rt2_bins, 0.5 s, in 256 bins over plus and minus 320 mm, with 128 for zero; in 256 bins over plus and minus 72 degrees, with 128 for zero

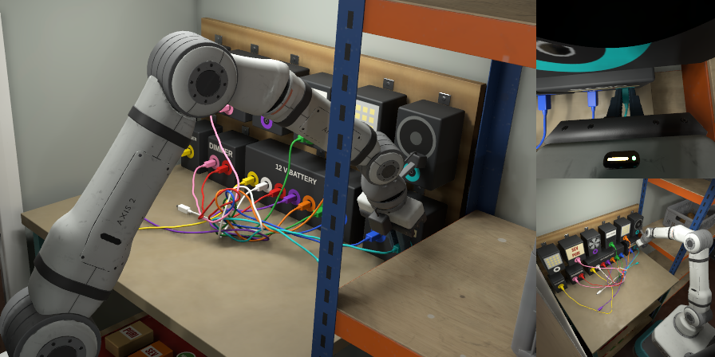R 689 -133 61, 47 1 -88, 1 -100 -1, 11. Camera -288 -744 667, 65 64 -40, 71 -70 4

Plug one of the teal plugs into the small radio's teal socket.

0 124 128 128 128 128 128 196
